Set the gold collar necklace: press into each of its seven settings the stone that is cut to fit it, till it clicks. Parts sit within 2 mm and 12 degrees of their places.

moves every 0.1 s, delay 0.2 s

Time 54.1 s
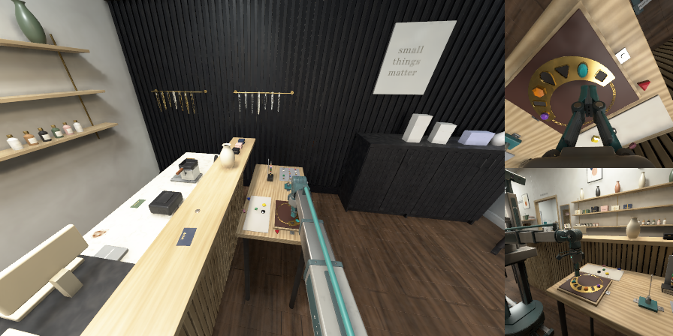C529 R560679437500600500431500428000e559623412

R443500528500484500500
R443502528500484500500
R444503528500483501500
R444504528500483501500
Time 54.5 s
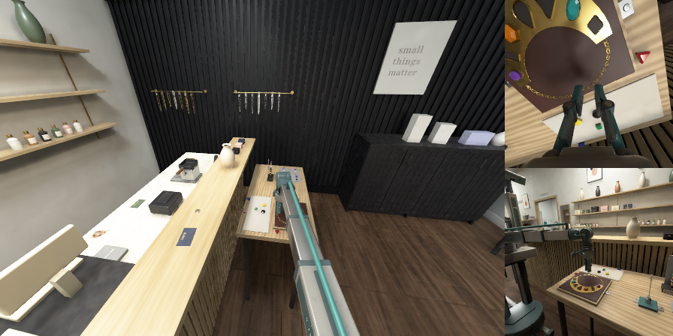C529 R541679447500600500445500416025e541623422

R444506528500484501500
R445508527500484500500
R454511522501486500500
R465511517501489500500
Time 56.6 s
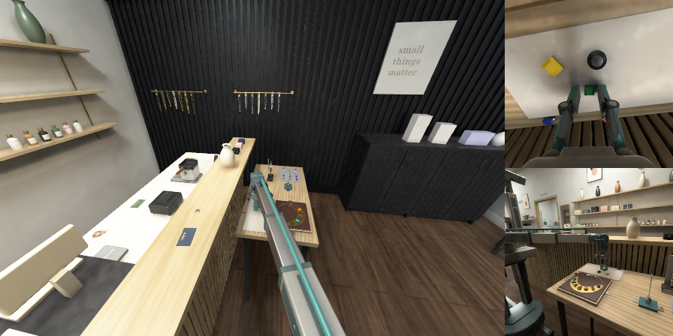C529 R507690463500600500474500403029e512633439

hold
hold
hold
hold
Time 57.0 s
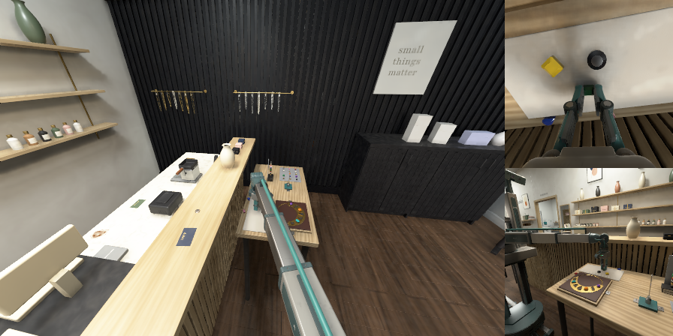C529 R507690463500600500474500403016e512633439

R500489500
R501479499
R505470496500497500500
R512470492500495500500
R524478485500491500500
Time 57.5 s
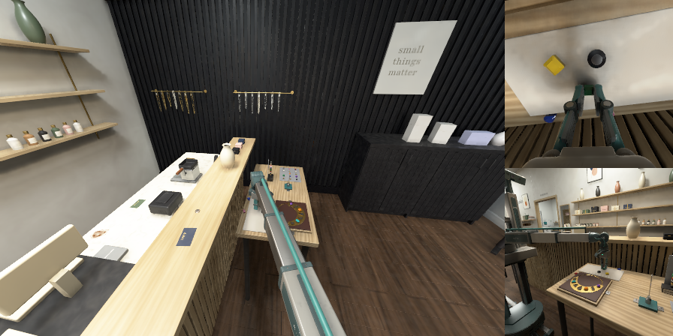C529 R507687463500600500474500403016e512630438

R536487477500489500500
R547495470500488500500
R552497467500487500500
R554498465500487499500
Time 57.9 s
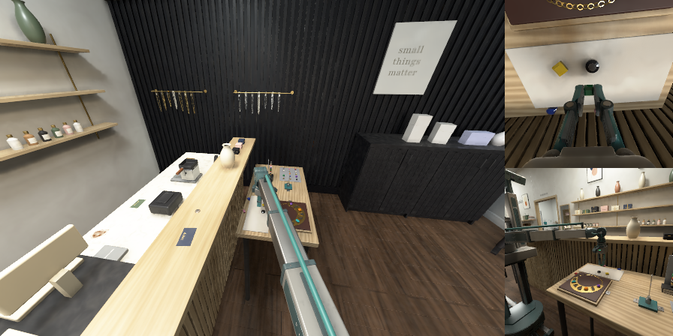C529 R514679459500600500483500402016e518623434

R554499465500487499500
R555500465500488499500
R555501465500488500500
R555502465499487500500
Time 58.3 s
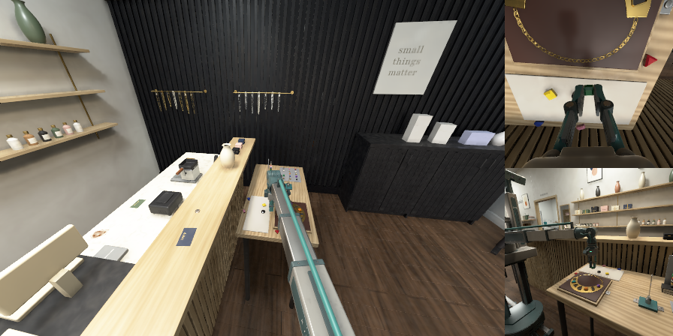C529 R532678447500600500498500400016e534622422

R553504466499487500500
R545506471499489500500
R534506478500492500500
R520505487500495500500
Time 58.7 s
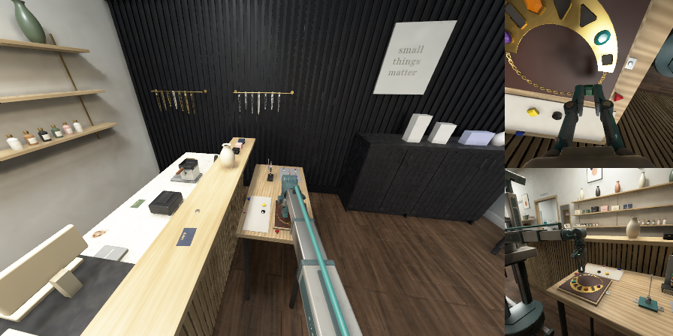C529 R551679435499600500513500401016e551623411

hold
hold
hold
hold
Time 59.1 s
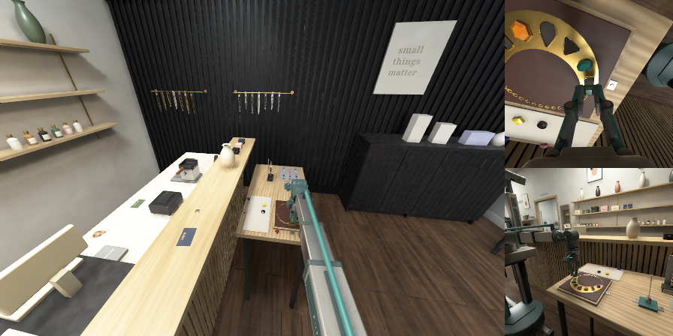C529 R560680430499600500521500402016e559624405

R500505500
R500511500500500499500
R500514500
R500512500
R500509500
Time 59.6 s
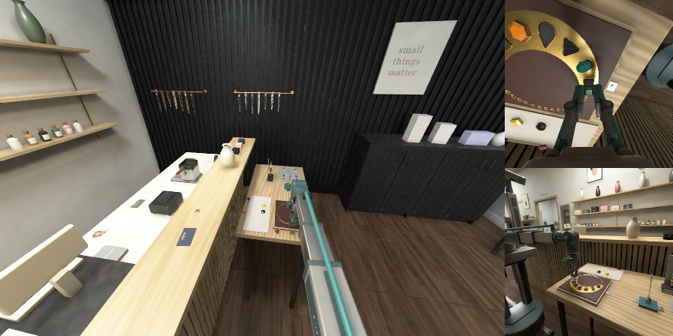C529 R561682430500600500521500402016e559626405

R500507500
hold
hold
R500505500
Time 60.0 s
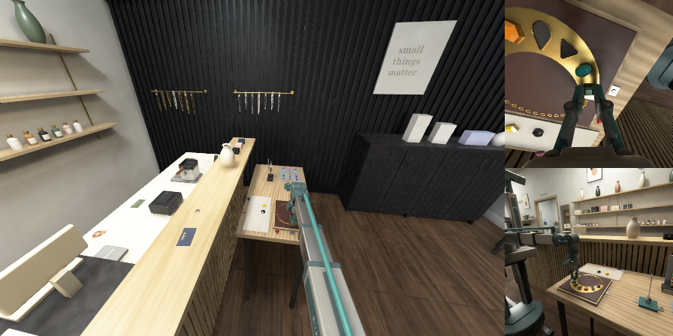C529 R560686430500600500521500402016e559629405

R500507500
R500509500
R500510500
R500510500
hold
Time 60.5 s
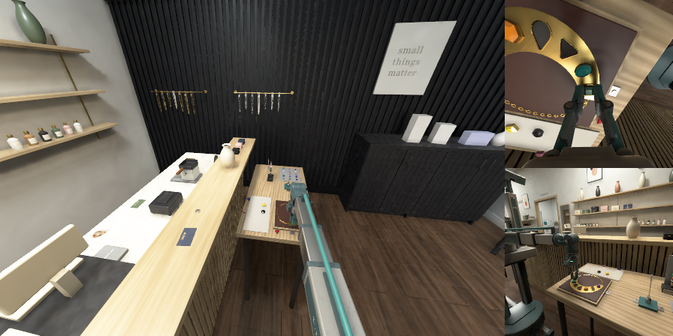C529 R561686430500600500521500402016e559629405

hold
R500504500
R500499500
R500498500
hold
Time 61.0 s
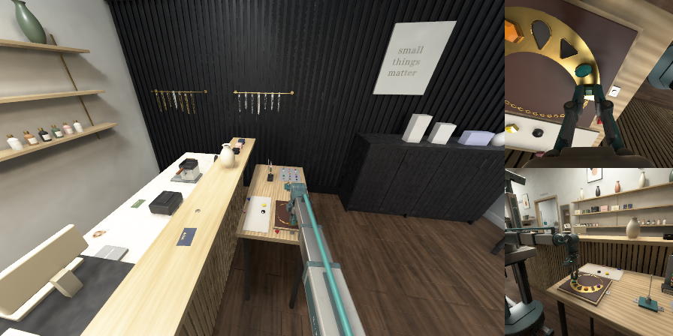C529 R560686430500600500521500402016e559629405

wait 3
R500498500500500500510
R500498500500500500509
hold
hold
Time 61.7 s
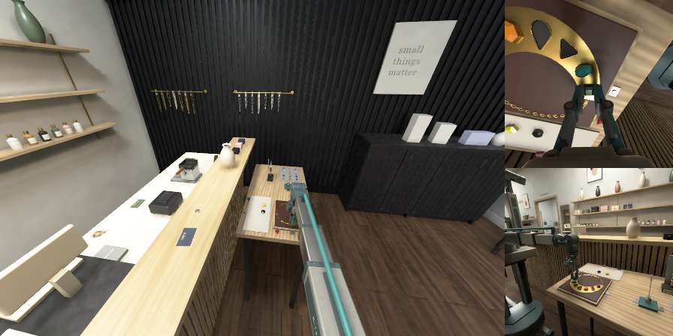C529 R560686429500600500521500402016e559629405

R500500500
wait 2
R500489500
R497479501500500500514
R484478507500500501500
